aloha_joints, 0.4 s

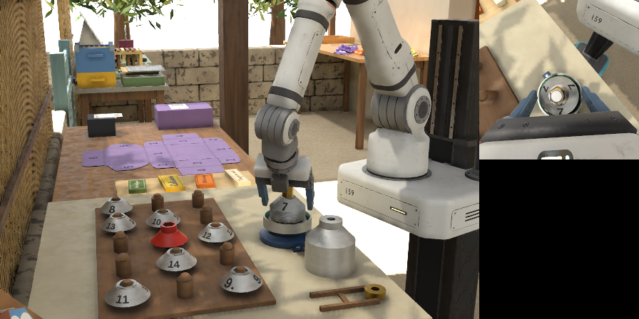R joints -9 28 126 -19 54 -17, 390 -4 75, -38 -32 -87, -65 76 0, 89. Torso joints 509. Camera 1128 961 511, -52 -81 -27, -84 54 -1
[-0.162, 0.492, 2.192, -0.323, 0.936, -0.291, 0.81, 0.509]

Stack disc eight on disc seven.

[-0.139, 0.391, 2.155, -0.308, 1.063, -0.356, 0.81, 0.509]
